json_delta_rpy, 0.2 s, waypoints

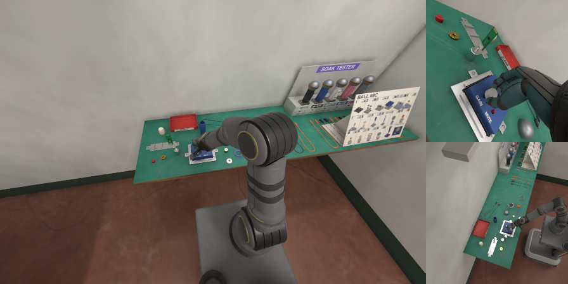R 468 141 848, 3 -2 -100, 94 33 2, 16, tips 12 23 104, 20 52 105, 6 51 106. Base. Camera 14 145 1469, 62 -12 -78, -18 -98 0

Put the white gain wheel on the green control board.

{"arm": {"position": {"x": 0.7, "y": 1.3, "z": -14.5}, "rotation": {"roll": 0.4, "pitch": -0.4, "yaw": 0.1}, "grip": 0.02, "thumb": {"thumb_x": 0.0, "thumb_y": 7.3, "thumb_z": -1.5}, "index": {"index_x": -0.3, "index_y": -2.9, "index_z": -0.8}, "middle": {"middle_x": 0.3, "middle_y": -3.7, "middle_z": -1.7}}, "base": {"forward": 0.6, "left": -0.1, "turn_left": 0.0}}
